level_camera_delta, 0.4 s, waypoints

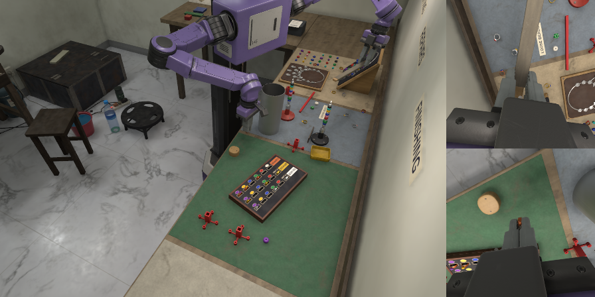R 95 819 947, 0 100 0, 65 0 76, 5. L 610 646 1185, -20 97 -16, -63 0 78, 19. Base. Camera 930, -1 70 71, 100 1 0

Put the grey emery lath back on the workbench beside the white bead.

R522505466500545500495 L484566533500489500482 B500500500
